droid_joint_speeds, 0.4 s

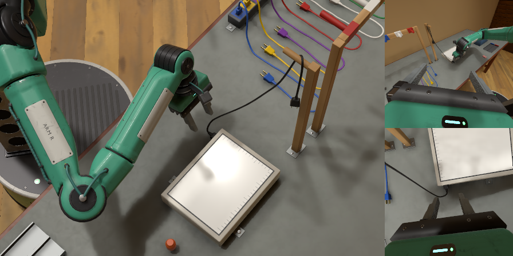R joints 35 63 -40 127 -129 104 -84, 483 -384 93, 22 -25 -94, -75 -66 0, 50. L joints 66 30 -35 113 -80 71 -27, 522 12 420, 5 -91 -41, -97 5 -24, 110. Torso joints 592. Camera 419 -1140 1525, 2 46 -89, 99 -15 -5

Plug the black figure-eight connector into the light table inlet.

[0.38, 0.15, -0.18, 0.18, 0.31, 0.10, 0.17, 0.45, 0.00, 0.00, 0.00, 0.00, 0.00, 0.00, 0.00, 0.00, 0.001]
